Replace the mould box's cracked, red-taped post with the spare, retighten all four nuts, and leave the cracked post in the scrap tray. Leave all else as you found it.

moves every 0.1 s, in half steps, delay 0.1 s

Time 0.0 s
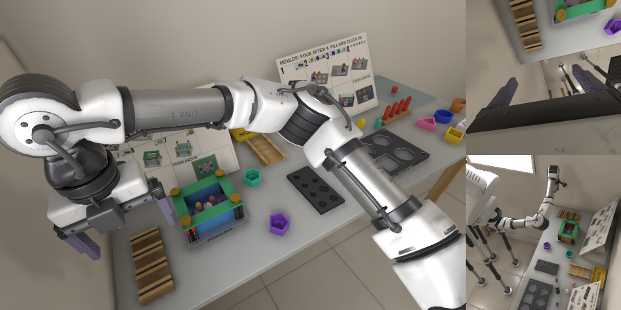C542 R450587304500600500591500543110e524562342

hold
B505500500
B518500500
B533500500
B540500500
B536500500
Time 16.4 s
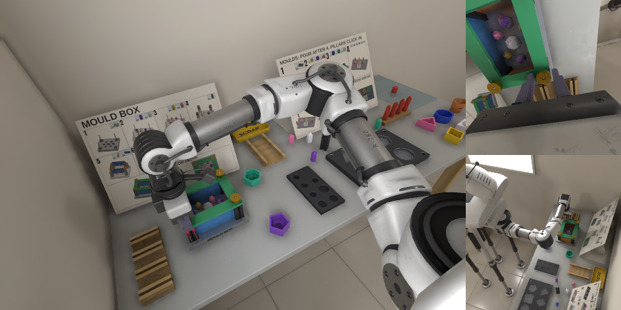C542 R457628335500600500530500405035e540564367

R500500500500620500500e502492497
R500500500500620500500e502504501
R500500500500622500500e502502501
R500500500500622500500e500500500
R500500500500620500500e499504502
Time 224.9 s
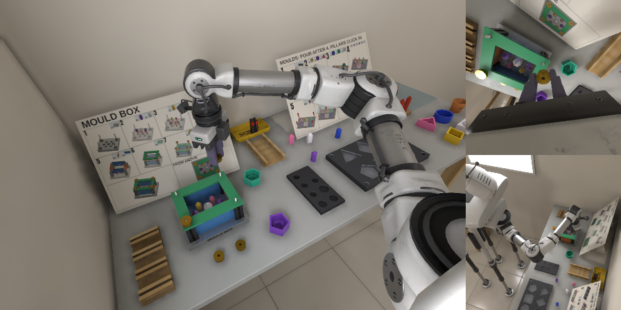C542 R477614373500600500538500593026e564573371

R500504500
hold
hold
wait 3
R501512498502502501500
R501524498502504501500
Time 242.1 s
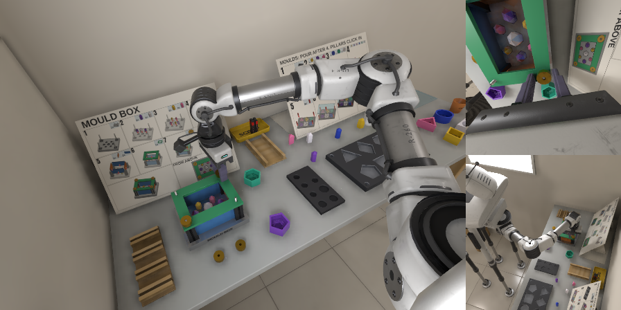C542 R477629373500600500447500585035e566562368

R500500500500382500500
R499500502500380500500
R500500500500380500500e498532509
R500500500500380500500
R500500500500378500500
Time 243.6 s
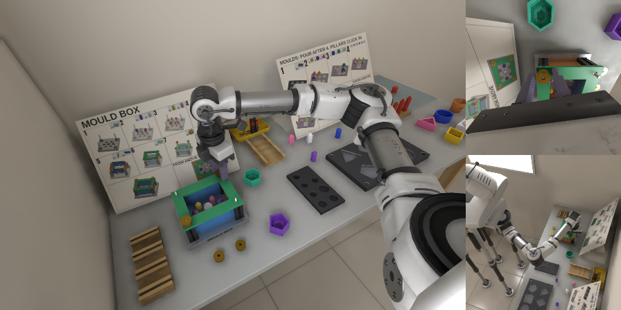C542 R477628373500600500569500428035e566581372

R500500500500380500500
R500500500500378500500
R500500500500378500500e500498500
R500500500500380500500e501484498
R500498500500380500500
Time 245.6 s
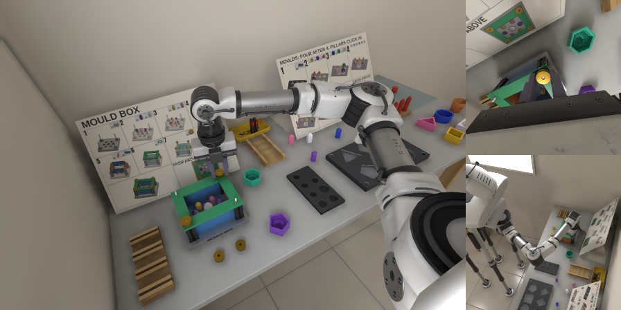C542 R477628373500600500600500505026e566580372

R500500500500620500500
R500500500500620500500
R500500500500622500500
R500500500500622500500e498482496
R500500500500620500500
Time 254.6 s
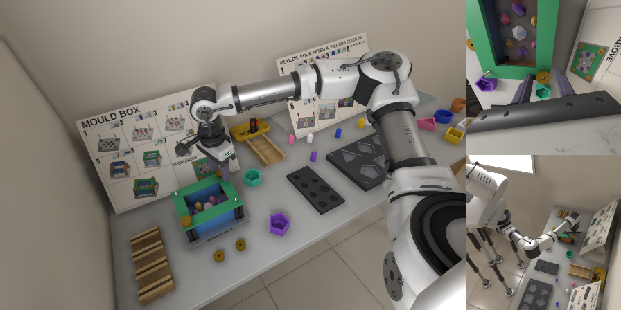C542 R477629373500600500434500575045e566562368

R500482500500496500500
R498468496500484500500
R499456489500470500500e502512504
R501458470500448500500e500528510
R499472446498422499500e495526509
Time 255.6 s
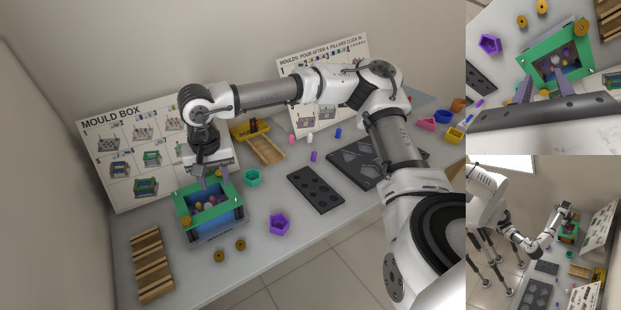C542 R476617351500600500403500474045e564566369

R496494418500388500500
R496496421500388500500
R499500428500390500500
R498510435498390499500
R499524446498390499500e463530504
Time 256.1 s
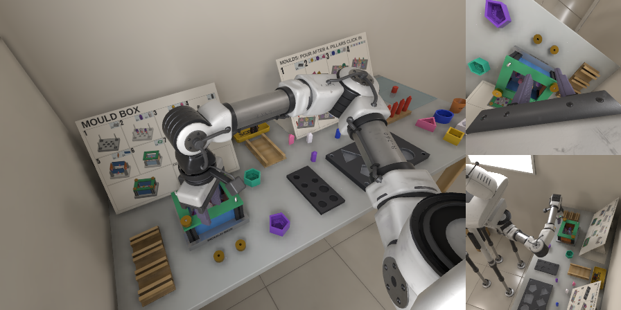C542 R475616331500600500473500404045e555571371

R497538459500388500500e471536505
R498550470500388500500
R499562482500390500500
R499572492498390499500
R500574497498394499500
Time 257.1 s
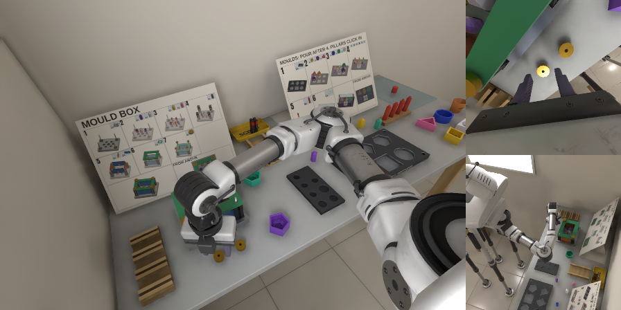C542 R474644322500600500600500490045e547594373

hold
hold
hold
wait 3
R500512500
R500524500
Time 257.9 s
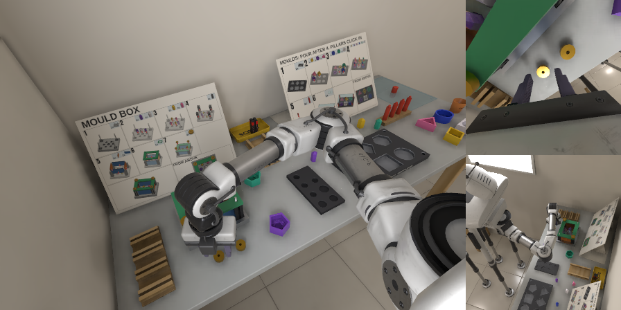C542 R474645322500600500600500493045e547594373

R500530500
R499526502500500500460
R500516500500500500460
R500506500500500500460
R500500500
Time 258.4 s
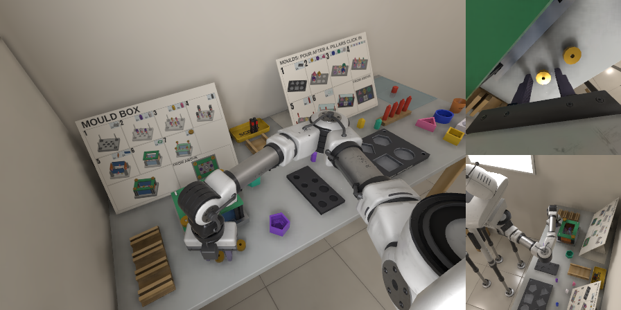C542 R474651322501600500600499493045e547597373

hold
R500500500500500500466
hold
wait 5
R500488500
R500478500
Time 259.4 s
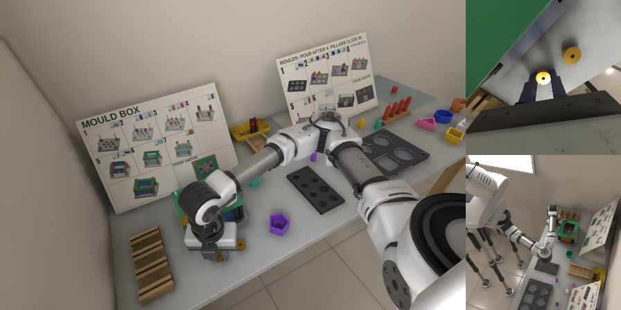C542 R474651322501600500600499493026e548597373

R500470500500496500500e497494500
R500466500500490500500
R500450500500480500500
R500430500500468500500
R500408500500456500500e498422496
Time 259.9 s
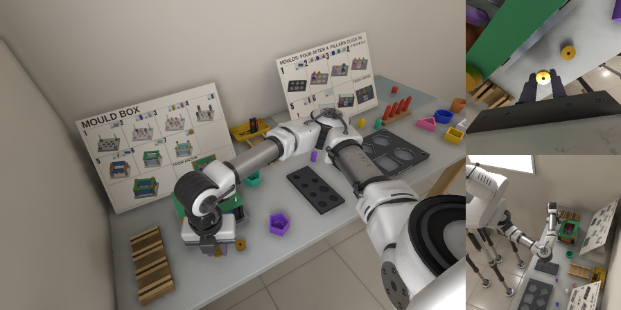C542 R474642322500600500600500501026e547594373

R498394503500448500500e508394493
R488396516500442500500e506406489
R475412531498438499500e500430487
R457438555498438499500e491454488
R440462573500438500500e481478492
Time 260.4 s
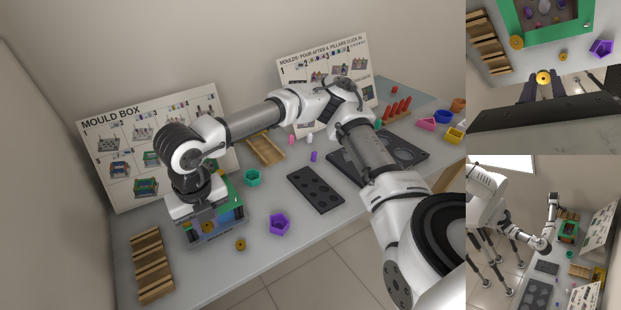C542 R472616325500600500588500548026e547572371

R433484585502440501500e476482491
R428494591502442501500e468490492
R431498591502446501500
R436500584502450501500
R447506568502458501500
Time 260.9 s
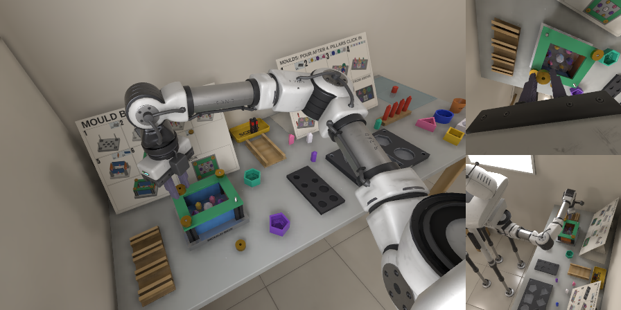C542 R454610347500600499550501587026e540569369

R463514547502466501500
R480522525502474501500
R491524511502482501500
R498516503
hold
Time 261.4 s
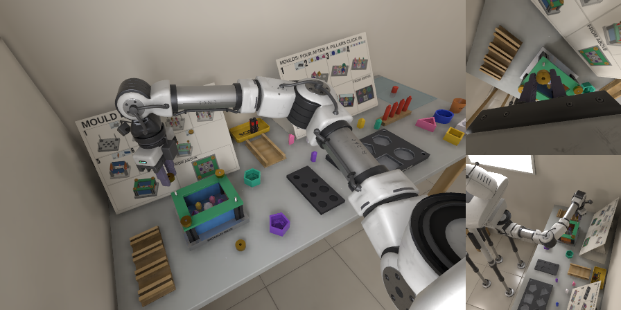C542 R446614359500600500522500597026e533573368

hold
hold
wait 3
R500512500
R500524500
R500538500500502500500
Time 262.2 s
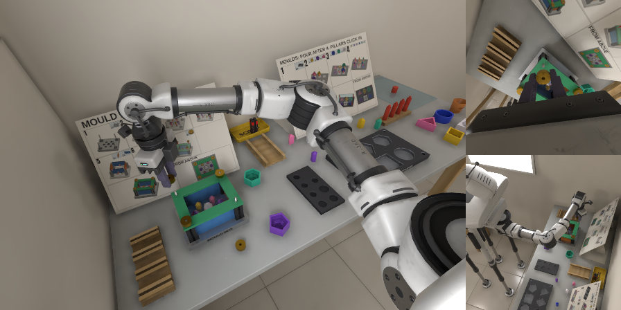C542 R446616359500600500522500598026e534574368

R500544500500504500500
R501538498
R501530498
R500522500
R500518500
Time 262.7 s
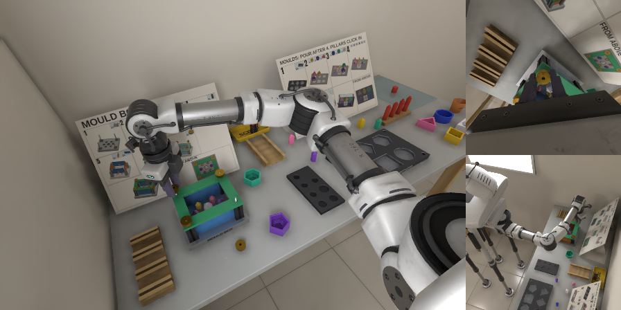C542 R446626358499600500524500597026e534579369

R500512500
hold
hold
R500502500500550500500
R500502500500600500500
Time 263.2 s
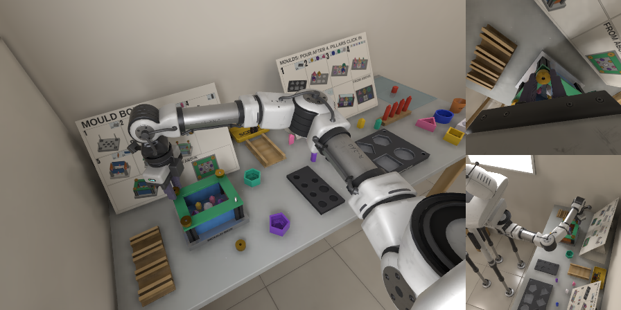C542 R446628359499600500524500597026e534580370

R500502500500618500500
R500502500500620500500
R500502500498622499500
R500502500500622500500
R500502500500620500500
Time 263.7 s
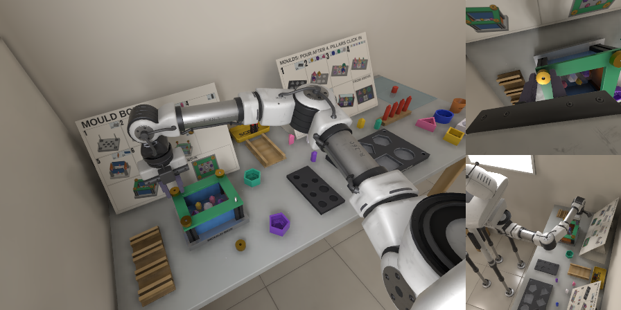C542 R446628359500600500595500530026e534576369

R500502500500620500500
R500502500500620500500
R500500500500622500500
R500500500500622500500
R500500500500620500500
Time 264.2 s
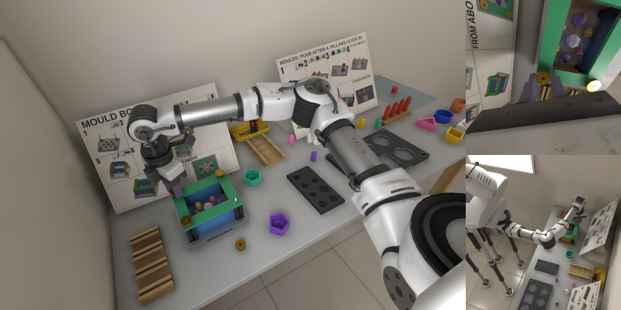C542 R446628359500600500568500427026e535572368

R500500500500620500500
R500500500500620500500
R500500500500620500500
R500500500500622500500e499482494
R500500500500622500500
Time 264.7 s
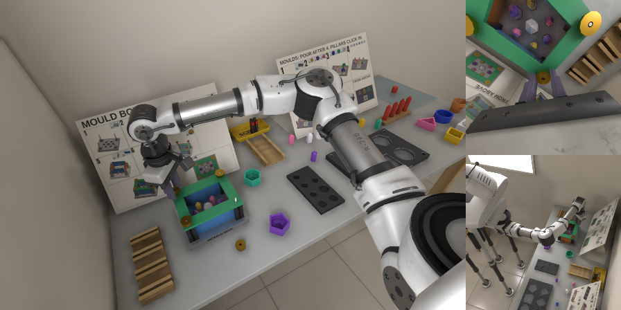C542 R446628359500600500464500407026e535566367

R500500500500620500500
R500500500500620500500e500498500
R500500500500620500500
R500500500500620500500e500502500
R500498500500622500500e500508503
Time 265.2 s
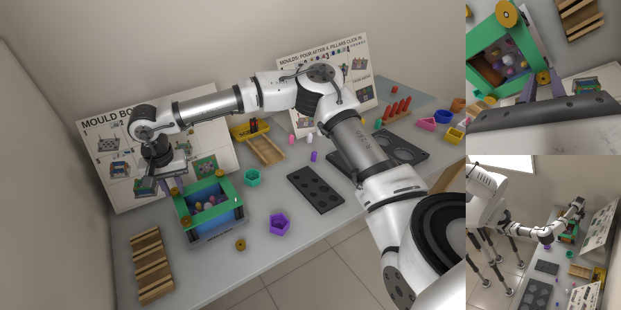C542 R446628359500600500400500492026e535563366

R500498500500622500500
R500498500500614500515
R500498500500572500509
R500498500500526500500
hold
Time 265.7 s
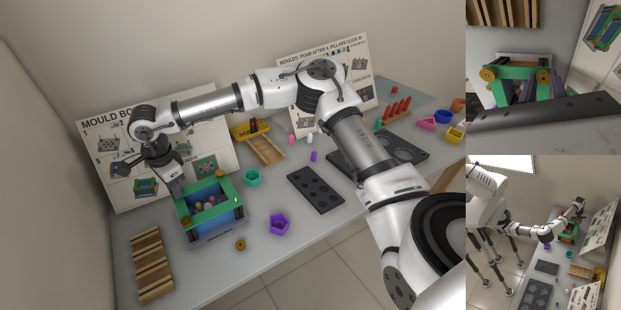C542 R446628359500600500438500578034e535560365

hold
hold
R501502498500450500500
R501502498500400500500
R500500500500380500500
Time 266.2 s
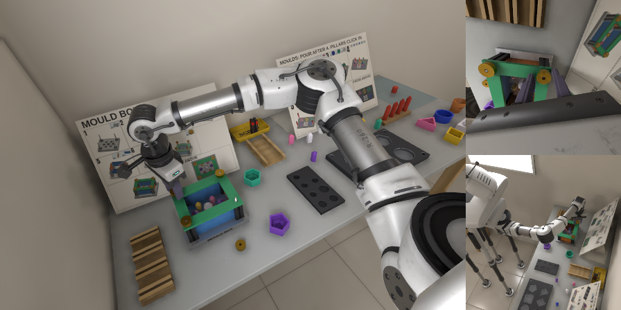C542 R446628358500600500421500562035e535561365

R500500500500380500500
R499500502500380500500
R500500500500380500500
R500500500500380500500
R500500500500378500500
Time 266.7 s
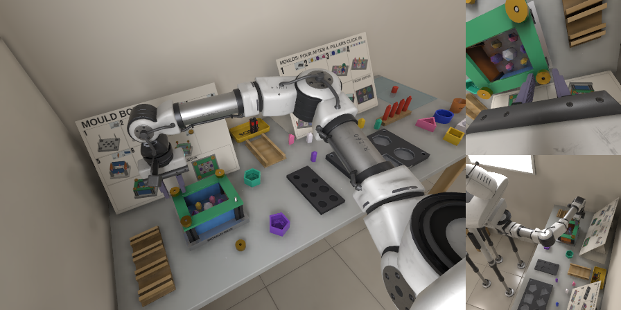C542 R446628358500600499410500456035e535568367

R500500500502378501500e498526506
R500500500500380500500
R500500500500380500500
R500500500500380500500
R500500500500380500500
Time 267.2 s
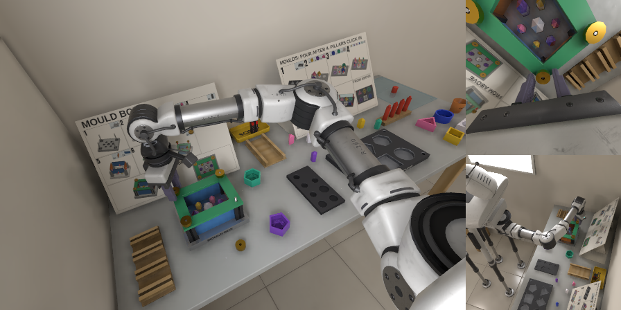C542 R446628358500600500501500400035e535574369

R500502500500378500500
R500500500500378500500
R500500500500380500500
R500500500500380500500
R500500500500380500500
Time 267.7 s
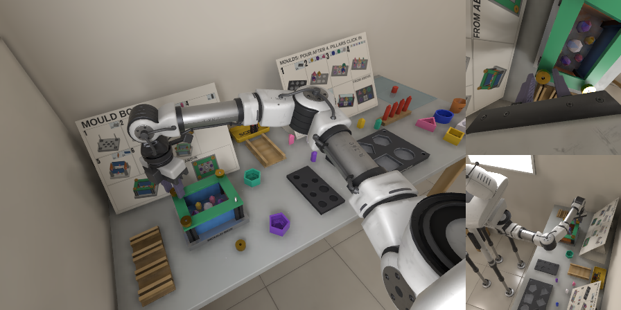C542 R446628358500600500590500457035e534578369

R500500500500380500500
R500500500500378500500
R500500500500378500500
R500500500500380500500
R500500500500380500500
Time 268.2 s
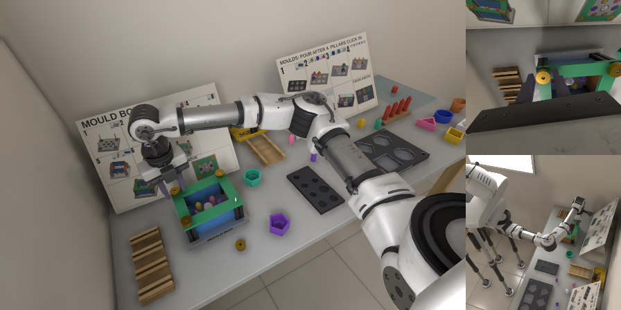C542 R446628359500600500578500563035e534581370

R500500500500388500465
R500500500500428500500
hold
hold
hold
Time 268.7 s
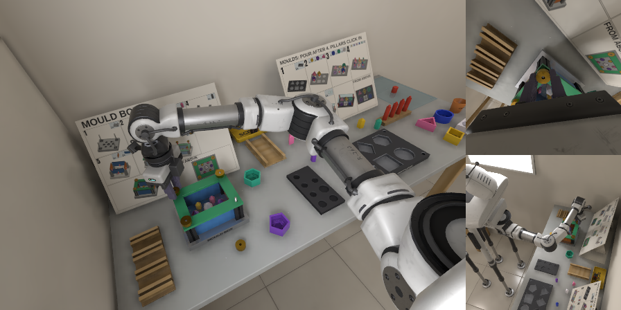C542 R446628358500600500523500597025e534582370

hold
R500502500500508500500
R500502500500550500500
R500502500500594500500e500498500
R500502500500616500500
R500502500500620500500
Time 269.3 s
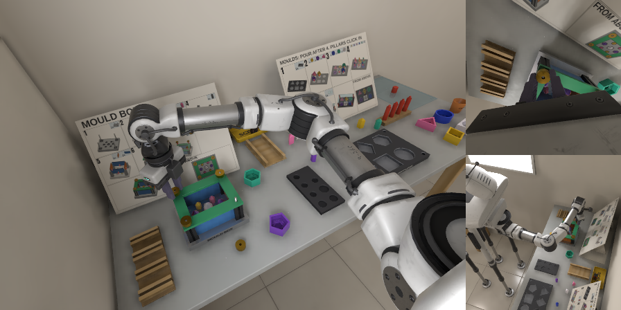C542 R446628358500600500556500583025e534582370

R500502500500620500500
R500502500500622500500
R500502500500622500500
R500502500500620500500
R502502501500620500500e498494499
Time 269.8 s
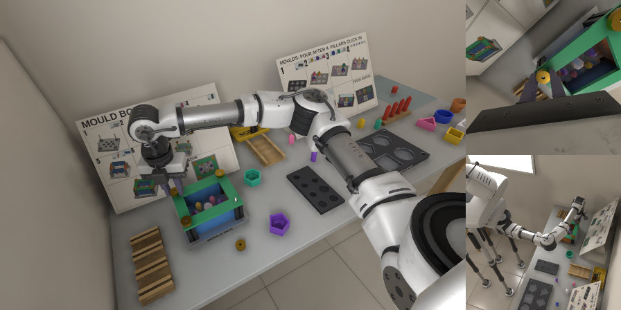C542 R446628358500600500599500485025e534579369

R502502501500622500500
R502502501500622500500
R502502501500620500500
R503502500500620500500
R503502500500622500500
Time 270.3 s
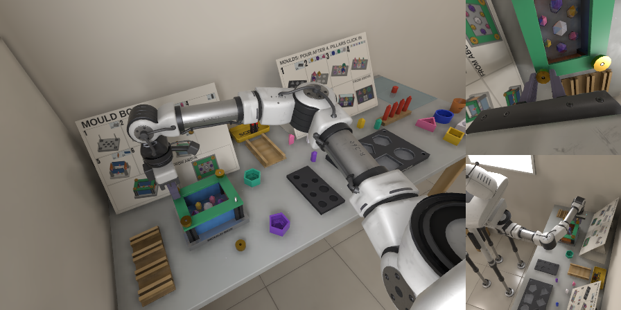C542 R446628358500600500530500405025e534576369

R501502498500622500500
R501502498500620500500
R501502498500620500500
R501502498500620500500
R501502498500622500500e502486497
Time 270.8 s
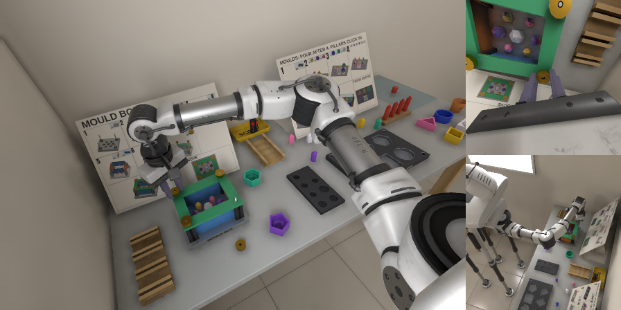C542 R446628359500600500427500432025e535570368

R501502498500622500500
R501502498500620500500
R501502498500620500500
R500502497500620500500
R500502497500612500514
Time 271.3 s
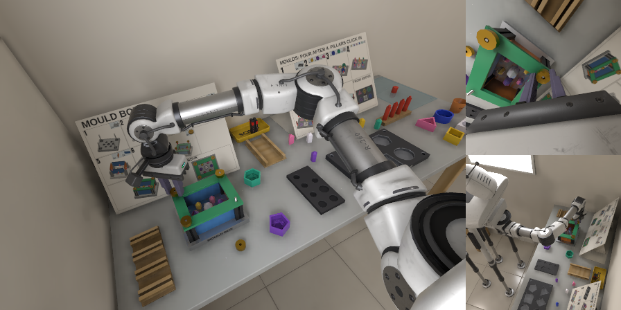C542 R446628359500600500407500536025e535565366

R500502497500572500510
hold
hold
hold
hold
R499500502500450500500
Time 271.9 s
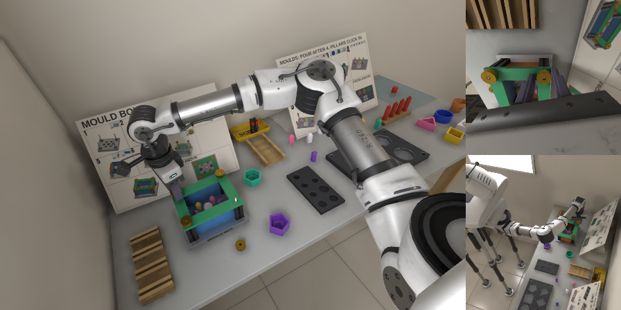C542 R446628358500600500439500579035e535561365

R499500502500400500500
R500500500500382500500
R500500500500380500500
R500500500500380500500
R500500500500380500500
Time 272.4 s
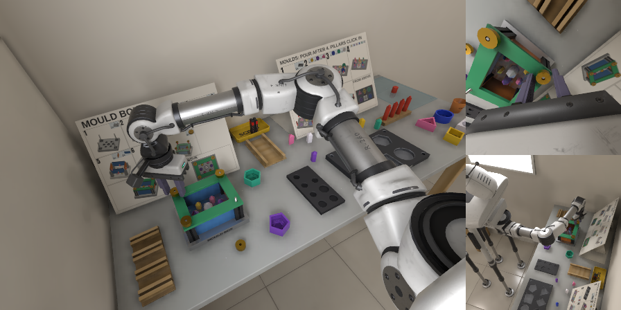C542 R446628358500600500401500511035e535566367

R502500501500378500500
R502500501500378500500
R500500500500380500500
R500500500500380500500
R500500500500380500500
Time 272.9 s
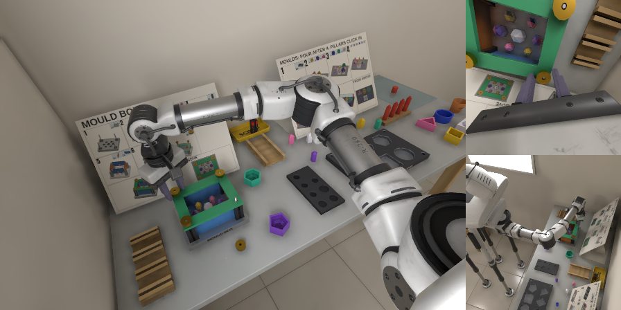C542 R446628359500600500447500415035e535572368

R500500500500380500500
R500500500500378500500
R500500500500378500500e499524504
R500500500500380500500
R498500499500380500500
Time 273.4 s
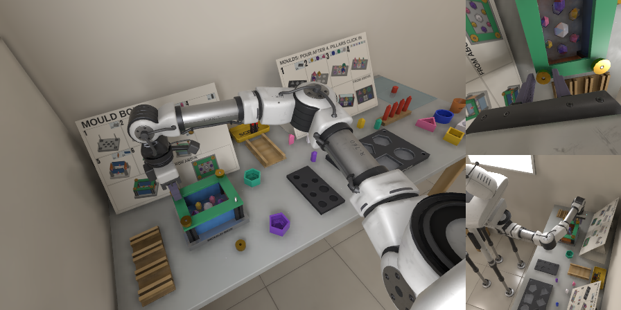C542 R446628359500600500554500416035e535577369

R501500498500380500500
R500500500500378500500
R500500500500378500500
R500500500500380500500
R500500500500380500500
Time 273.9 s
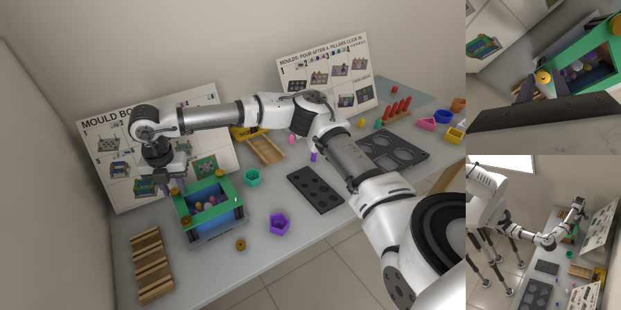C542 R446628358500600500599500512035e534580370

R500500500501380498500
R500500500501380498500
R500500500500388500465
R500500500500428500500
hold
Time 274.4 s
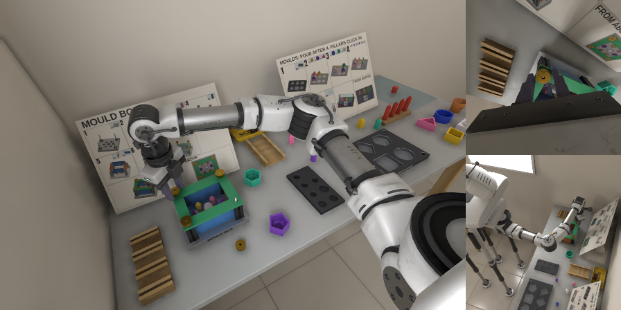C542 R446628358500600500535500594035e534582370

R500500500500496500500
R500500500500508500500
R500500500500550500500
R500500500500596500500e496498499
R500500500500616500500
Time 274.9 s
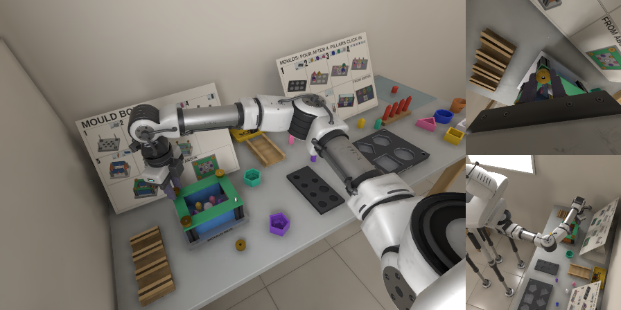C542 R446628358500600500538500593026e534582370

R500500500500620500500
R500500500500622500500
R500500500500622500500
R500500500500620500500
R500500500500620500500
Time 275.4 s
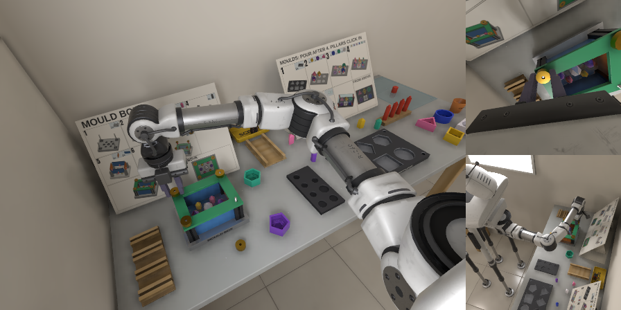C542 R446628358500600500600500508026e534580370

R502500501500620500500
R502500501500622500500
R502500501500622500500e501490498
R502500501500620500500
R502500501500620500500
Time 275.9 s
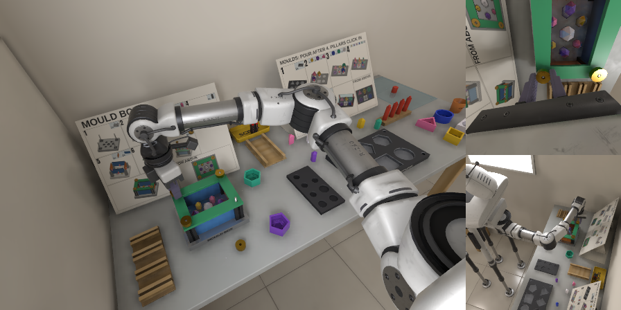C542 R446628358500600500550500414026e534576369

R503500500500622500500
R501500498500622500500
R501500498500620500500
R501500498500620500500e500488497
R501500498500620500500
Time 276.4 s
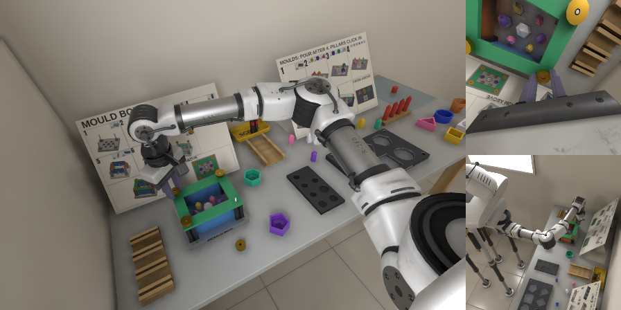C542 R446628359500600500444500417026e535572368

R501500498498620499500
R501500498500622500500
R501502498500622500500
R501502498500620500500
R500502497499620502500
